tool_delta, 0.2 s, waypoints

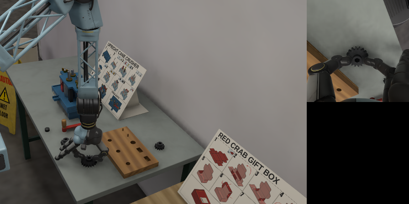R -183 954 1058, 0 100 0, -100 0 9, 32, tips 0 -29 157, 30 124 158, 0 26 159, -30 124 158. Base. Camera 973, 5 52 85, 100 -10 0

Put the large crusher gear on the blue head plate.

R500500505500500500497t500501500i500500499m500499500r500499501 B500500500
